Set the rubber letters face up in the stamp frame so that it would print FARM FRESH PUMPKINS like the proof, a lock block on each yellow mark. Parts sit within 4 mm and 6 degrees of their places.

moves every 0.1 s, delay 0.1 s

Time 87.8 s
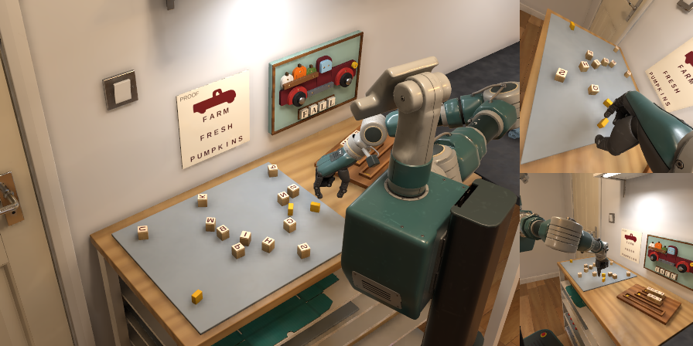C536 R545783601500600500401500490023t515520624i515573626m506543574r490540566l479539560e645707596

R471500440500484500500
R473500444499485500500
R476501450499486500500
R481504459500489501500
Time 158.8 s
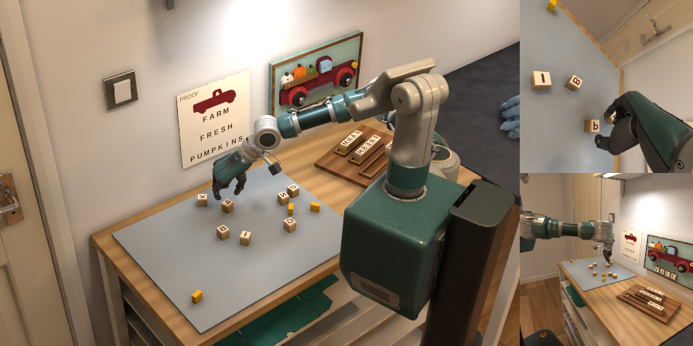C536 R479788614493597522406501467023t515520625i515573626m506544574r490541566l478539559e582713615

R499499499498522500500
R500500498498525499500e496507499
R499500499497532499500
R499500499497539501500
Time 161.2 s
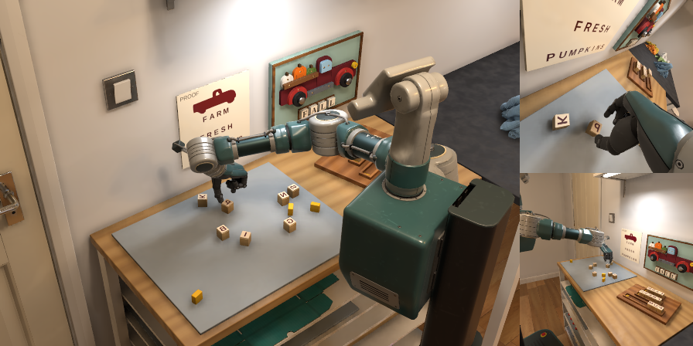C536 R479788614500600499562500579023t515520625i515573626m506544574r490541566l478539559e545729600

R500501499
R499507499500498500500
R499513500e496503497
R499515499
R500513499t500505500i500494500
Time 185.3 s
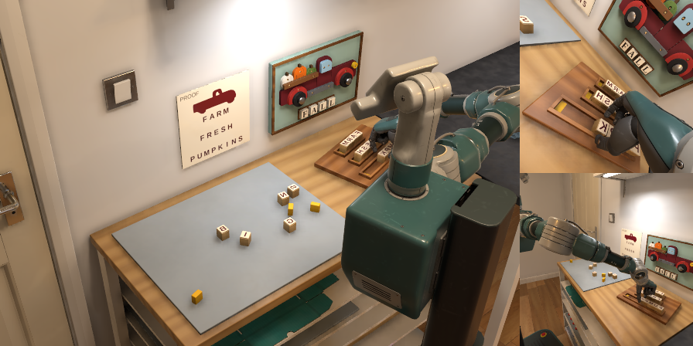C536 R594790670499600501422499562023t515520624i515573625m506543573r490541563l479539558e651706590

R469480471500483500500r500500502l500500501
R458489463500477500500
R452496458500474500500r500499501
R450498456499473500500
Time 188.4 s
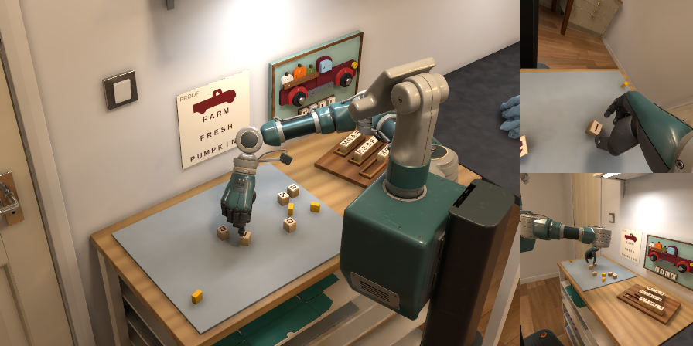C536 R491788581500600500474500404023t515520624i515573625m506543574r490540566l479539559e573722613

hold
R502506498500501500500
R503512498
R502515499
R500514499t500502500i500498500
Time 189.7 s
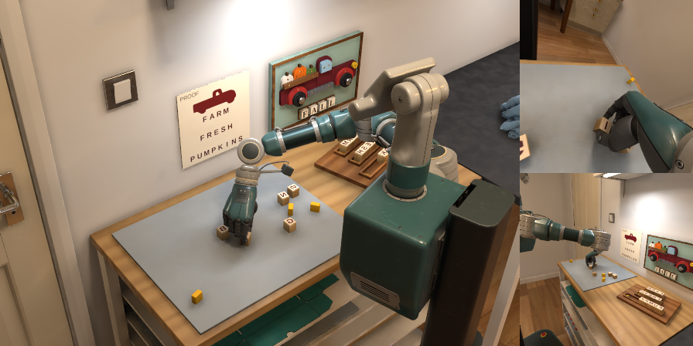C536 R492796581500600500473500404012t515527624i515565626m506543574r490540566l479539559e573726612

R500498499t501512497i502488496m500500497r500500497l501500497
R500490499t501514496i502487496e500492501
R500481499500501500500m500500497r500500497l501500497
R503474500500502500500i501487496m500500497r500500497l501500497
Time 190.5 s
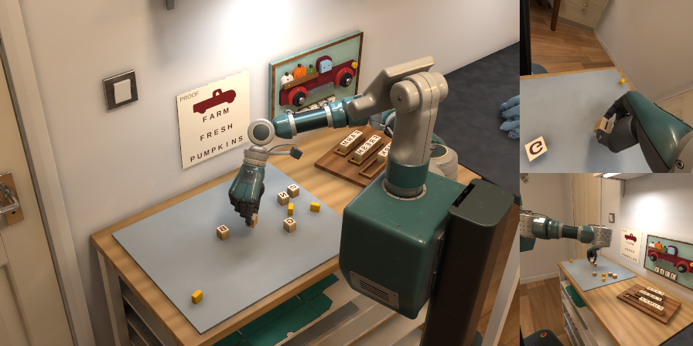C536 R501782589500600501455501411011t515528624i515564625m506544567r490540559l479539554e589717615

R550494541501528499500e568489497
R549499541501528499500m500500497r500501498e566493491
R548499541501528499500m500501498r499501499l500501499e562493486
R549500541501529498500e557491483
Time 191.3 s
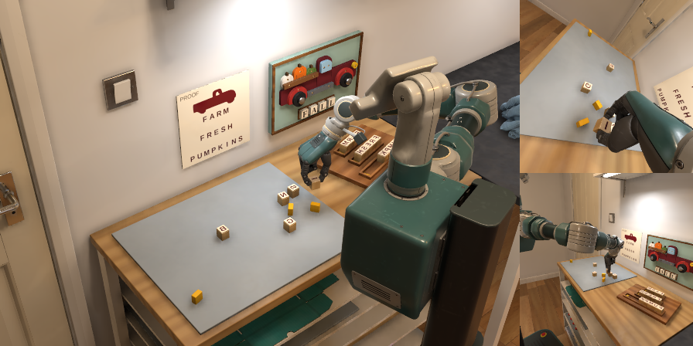C536 R544781625504600501403504475011t515528624i515564625m506545563r490542556l478541551e637710602

R549500541501529498500
R549499541501529498500
R550499542501528498500
R550499541500528499500e517497486
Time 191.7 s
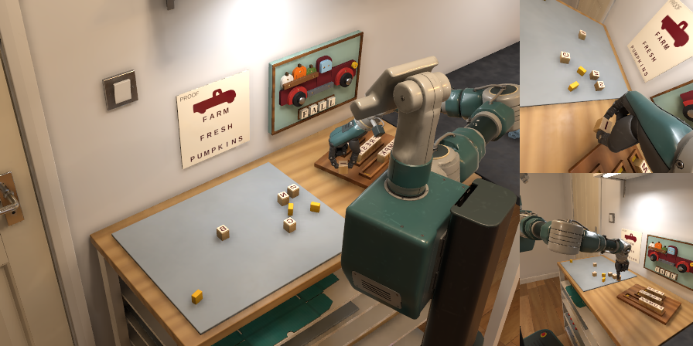C536 R565781643507600499402507517012t515528624i515564625m506545563r490542556l478542551e648708593

R549500541500528499500e513499488
R545501538500527498500e508499492
R540505533500523498500e504499496
R529512524501517499500
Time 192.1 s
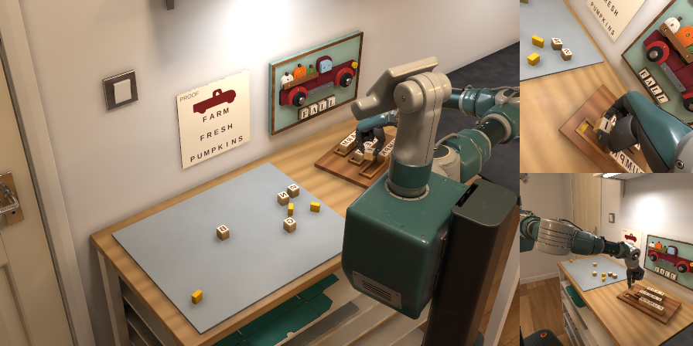C536 R585782659507600496416509553012t515528624i515564625m506545563r490542556l478542551e652707589

R518519514501510499500
R507518506501505499500
R502513501
R500507498
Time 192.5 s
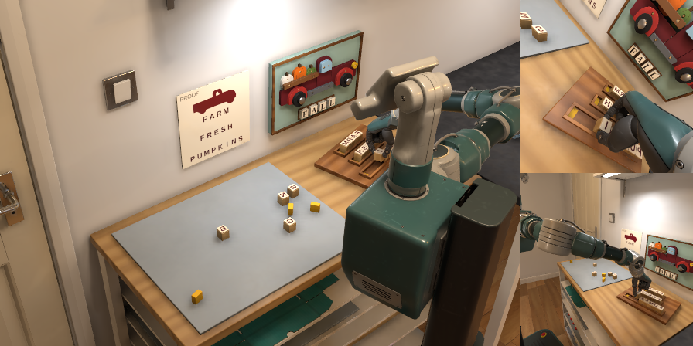C536 R590789664508600495422509561012t515528624i515564625m506545563r490542556l478542551e651707590

R499502498
hold
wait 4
R499498498
hold
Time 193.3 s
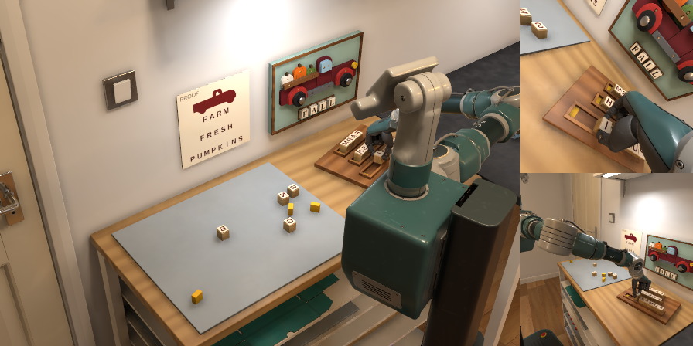C536 R590790663508600496421509561012t515528624i515564625m506545563r490542556l478542551e651707591

hold
hold
R500500499499500501500
R500502501
R499503503499499501500t500513496r500501499
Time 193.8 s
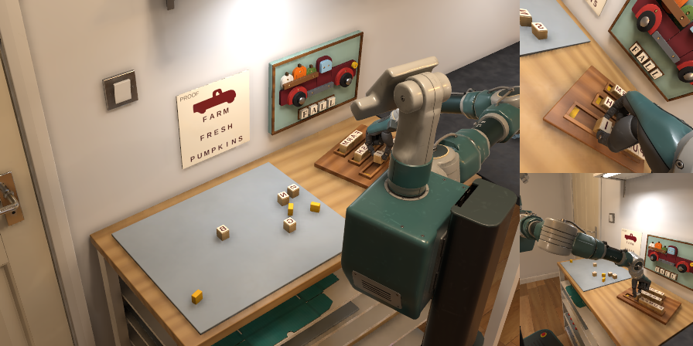C536 R590790664507600495421509561012t515528624i515564625m506545563r490542556l478542551e650707591

R499504502
R499504501
R500504498501500502500
R502504497503500505500
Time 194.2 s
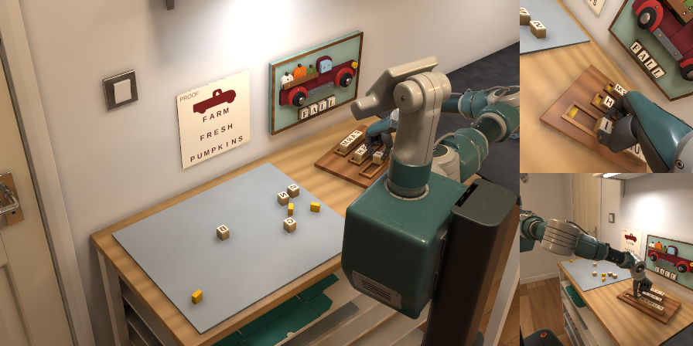C536 R590792665506600494421508560012t514528624i515563625m506545563r490543556l478542551e649708592

R503504498504500505500
R502502498504500504500t501512497i502490497
R501501498t501505499i501496499
R500501498t500499500i500501500
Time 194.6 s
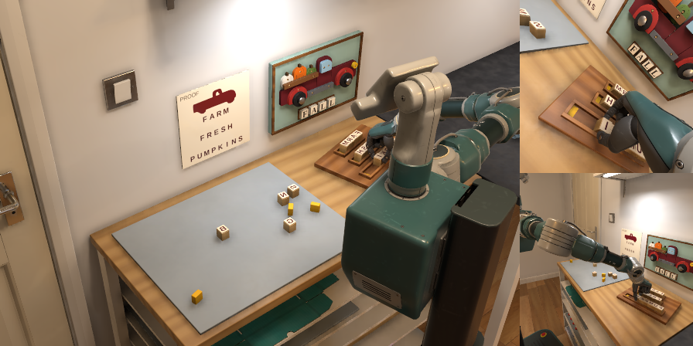C536 R590794665500600499420500561012t514528624i515564625m506545563r490543556l478542551e651708590

hold
Rt500498500i500501500
Rt500498500i500502500
Rt500495500i500505500m500500501r500500501
Ri499506500m500499505r500499502l500499501
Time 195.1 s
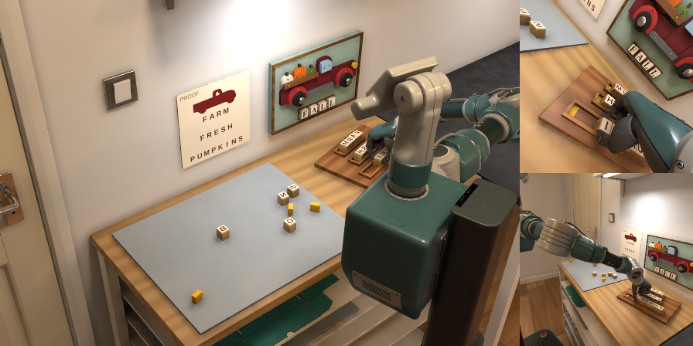C536 R590794665500600499420500561016t514525624i515567625m506545563r490543556l478542551e651708591

Ri500505500m500499506r500498506l500498505
R500498499t501500500i500501500m500500506r500499504l500499504
R500491499m500500506r500499506l501499506
R499483498m500499505r500499505
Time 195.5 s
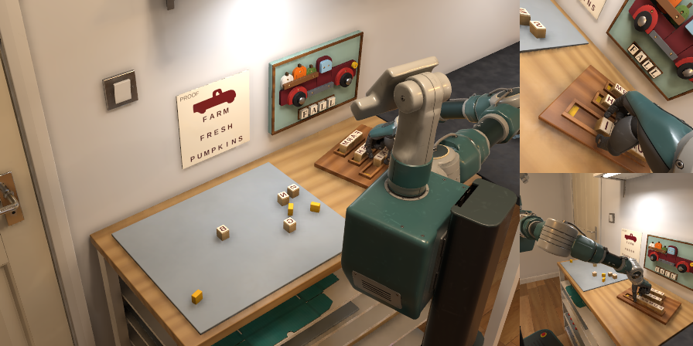C536 R591794665500600499420500561021t515522624i515572625m506544569r490541561l478540555e651708590

R489477492500502500500m500500502r500499505l501499504
R476475484500504500500m500500502r500500502l500500502
R461481475501506500500r500500501
R449490469501507500500
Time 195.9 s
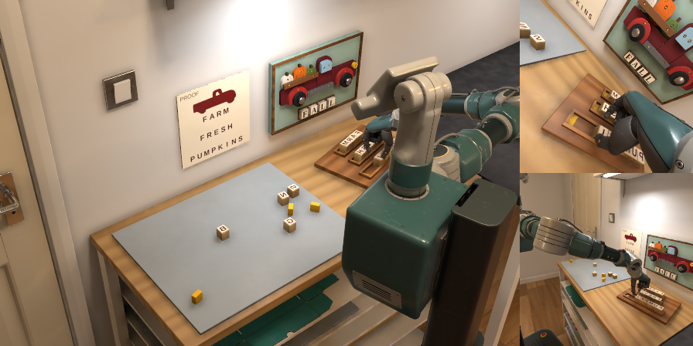C536 R584785661500600500423500564020t515522624i515571625m506544573r490540566l479539559e653705588

R442497466500508500500
R441499465500509500500
R442500465500509500500
R442499465500509500500
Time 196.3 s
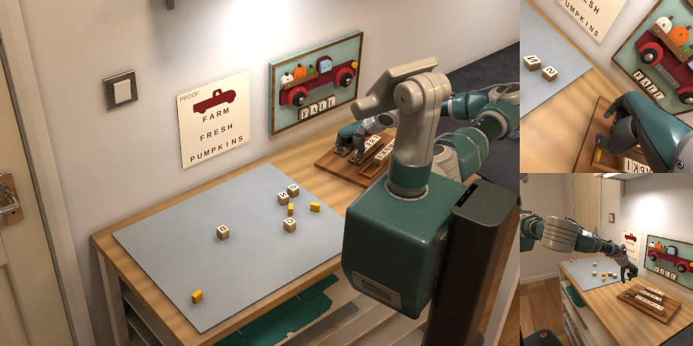C536 R560783647500600500431500572020t515522624i515571625m506544574r490540566l479539559e645707595

R442499465501509500500
R442499465501508500500e457515527
R446500467500508500500e453512525
R450499470500507500500e452511521
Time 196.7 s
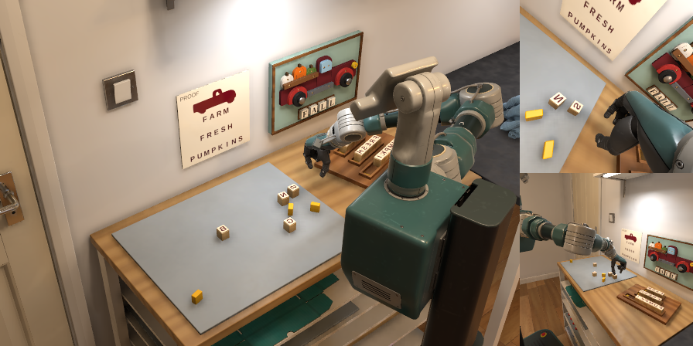C536 R535783633500600500440500580020t515522624i515571625m506544574r490540566l479539559e628714607

R459502474500506500500e457510516
R468506479500505500500
R481509487
R491511493500501501500
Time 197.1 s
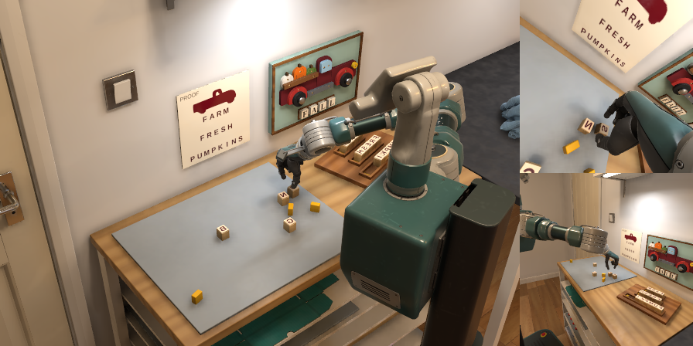C536 R518785623501600500447500585020t515522624i515571625m506544574r490540566l479539559e612718612

R498508497
hold
hold
R500499498
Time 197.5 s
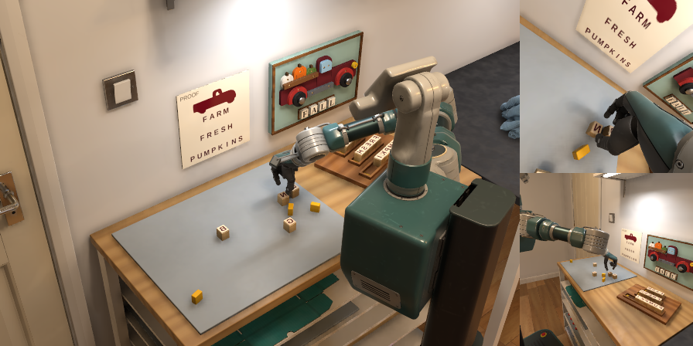C536 R517788622500600500447500585020t515522624i515571625m506544574r490540566l479539559e611719613

hold
R500501499
R502507500501501500500
R503513501
R502515500
R500514499t500503500i500497500
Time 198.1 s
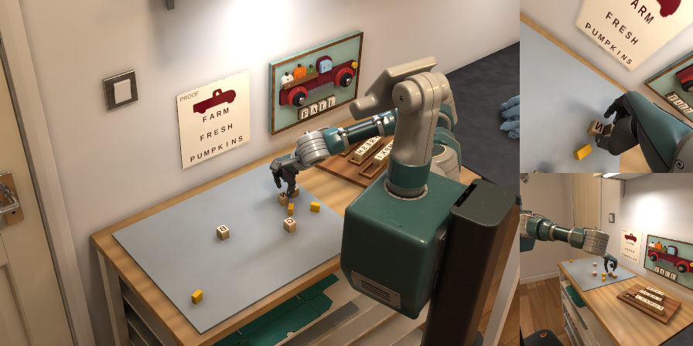C536 R518792623500600500448500585020t515522624i515571625m506544574r490540566l479539559e611720612

R500511498t500504500i500496500
R500507499
Rt500503500i500496500
Rt500503500i500496500
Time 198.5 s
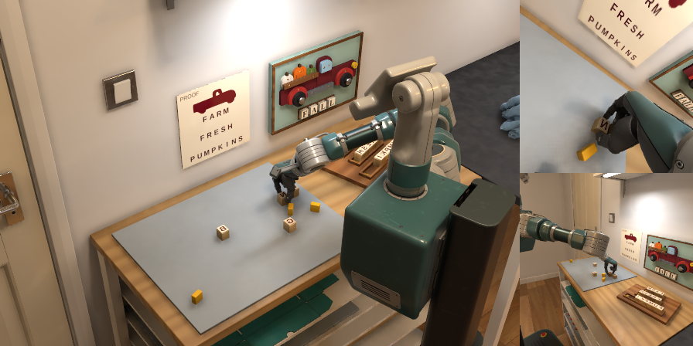C536 R518796623500600500448500585015t515526624i515567625m506544574r490540566l479539559e610722612

Ri500496500
Rt500499500i499500500
Rt500504499i500496499
Rt501509498i502490497m500500497r500500497l500500498
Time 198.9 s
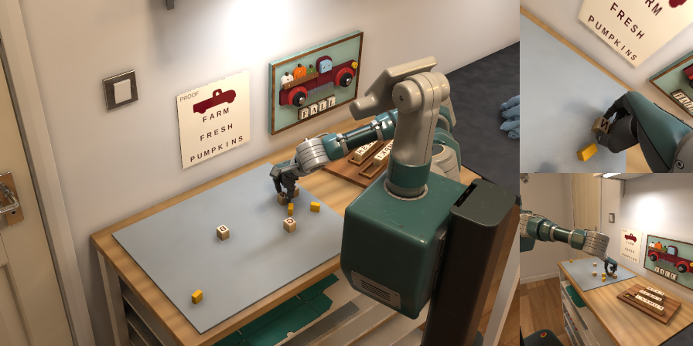C536 R518796623500600500448500585013t515527624i515566625m506544574r490540566l479539559e610722612

Rt501514497i502486496l501500497
Rm500500497r500500497
R501500499t501513497m500500497r500500497l501501498
Rm500500497r500500497l501500498
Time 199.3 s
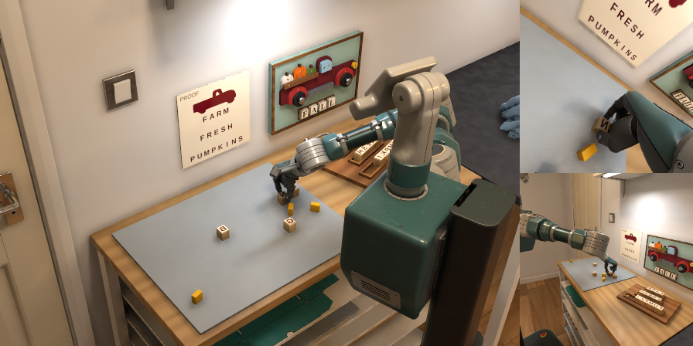C536 R518796623500600501448499585011t515528624i515564625m507544570r490540562l479540556e610722612

Rm500500497r500500497l500500498
Rm500500497r500500497l500500498
hold
Rm500500497r500501498l500501498
R501492499
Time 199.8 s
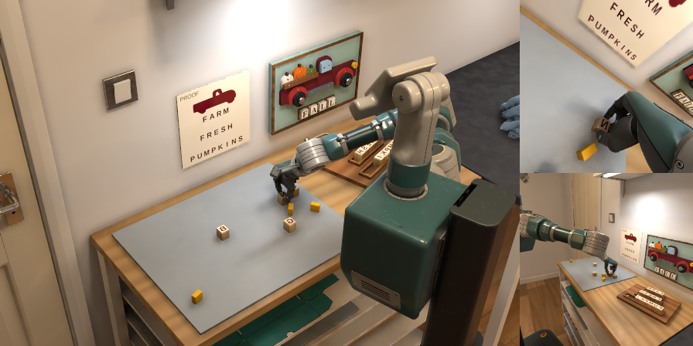C536 R518796623500600500448500585011t516528624i515564625m507544566r491540558l479540553e610722612

R501482499m500500497r499501498l500501498
R503474500
R508470502499499499500
R524473512499496499500t500513496m500501499r500502499l500501499
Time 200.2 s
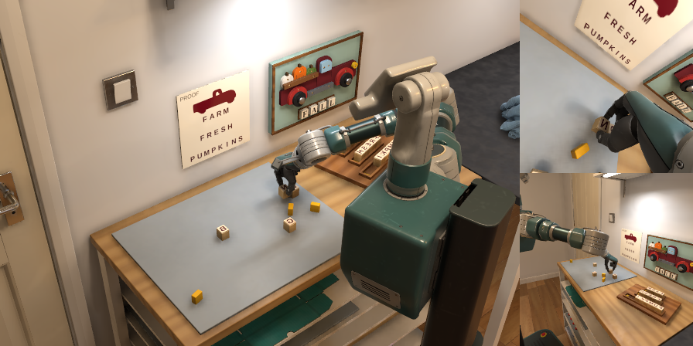C536 R520787624500600500447500585011t515528624i515564625m507544563r490541557l478541551e614718612

R543480523499493499500
R557488530498492498500
R561493532498491498500
R561498532498490498500
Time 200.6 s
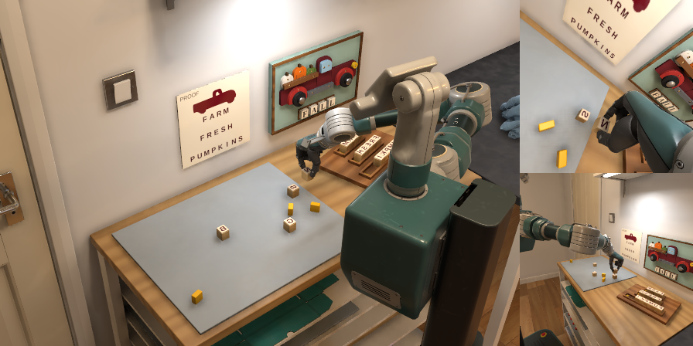C536 R541781635503600498438503578011t515529624i515564625m507545563r490543556l478542551e636711603

R560499531499490498500
R560499532499491498500e532490476
R561499532499491498500e526494478
R558501530499491498500e518496483
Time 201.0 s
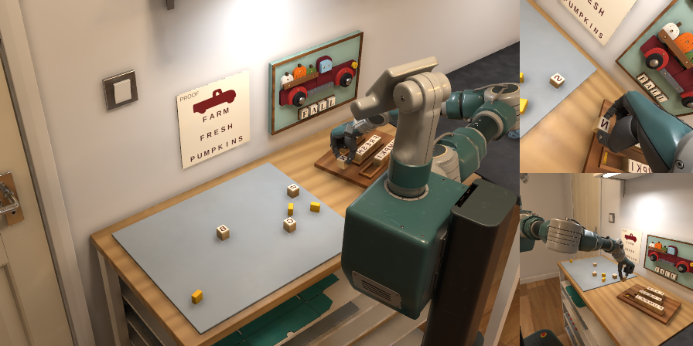C536 R568781649506600497428506569011t515529624i515564625m507545563r490543556l478542551e650707592

R553503527499491498500e511498489
R540510520499493498500
R527517513500495499500
R513518506
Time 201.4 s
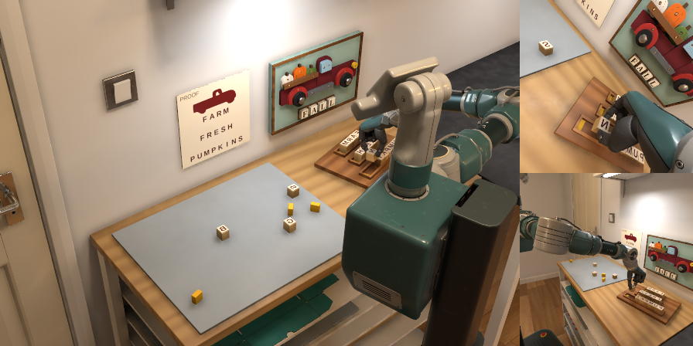C536 R586785659508600496422508562011t515529624i515564625m507545563r490543556l478542551e653706589

R504516501500499499500
R500510499
hold
hold
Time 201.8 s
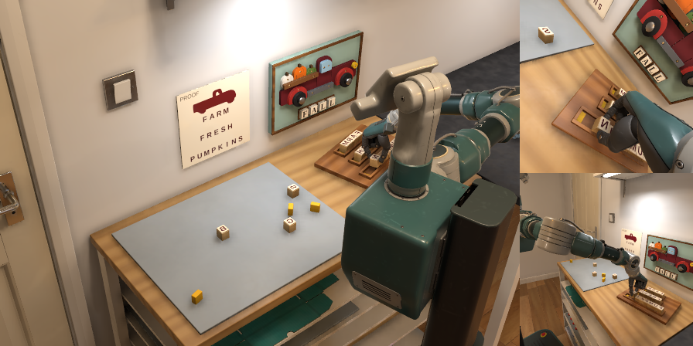C536 R587790660509600496421509561011t515529624i515564625m507545563r490543556l478542551e651707590

hold
hold
R499499498
hold
R499499498
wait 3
R500500500499501502500
R500502502498502504500
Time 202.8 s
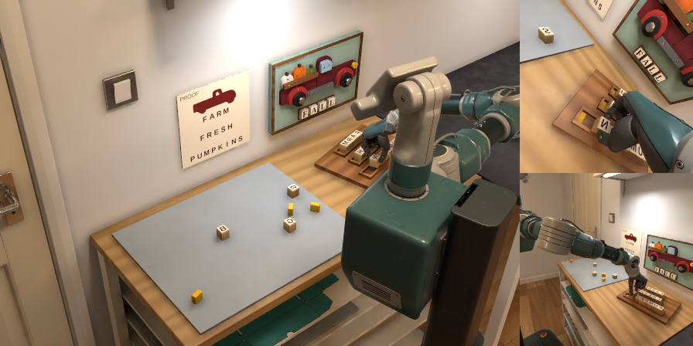C536 R587790660508600496421509561011t515529624i515564625m507545563r490543556l478542551e651707590

R500503502499503503500
R500504501
R500504499501500502500t502513497
R501504498503500504500
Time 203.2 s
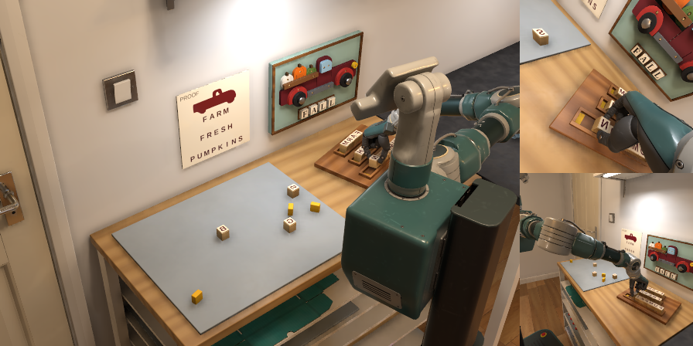C536 R587792661504600494423507563011t515529624i515564625m507545563r490543556l478542551e651707591

R502503498504500505500
R502502497504500504500i502488497
R502501498503500503500t501506499i501494499
R501501499t500499500i500499500
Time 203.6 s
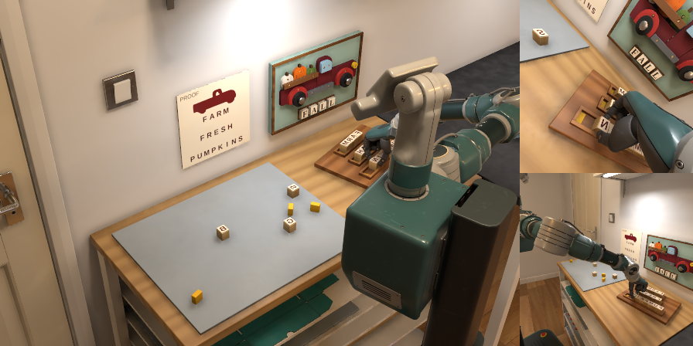C536 R587793661498600499423499563011t515529624i515565625m507545563r490543556l478542551e653707589

Ri500501500
Rt500498500
Rt500498500i500502500
Rt500497500i500503500
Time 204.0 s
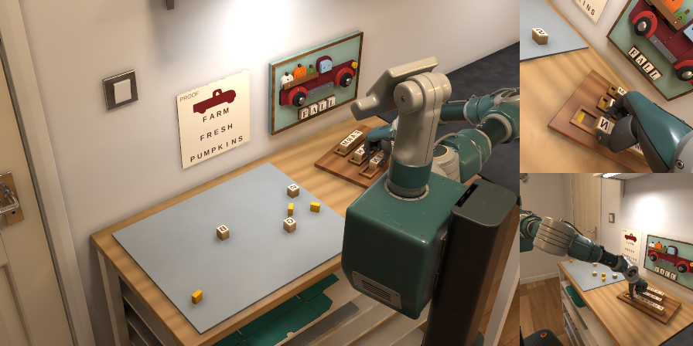C536 R588794661498600500423498563015t515526624i515567625m507545563r490543556l478542551e652707589

Rt500495500i500505500m500499505r500498503l500499501
Ri500505500m500498507r500498506l501498505
Rm500499508r500498506l500498504
Rm499500506r500500503l501498506
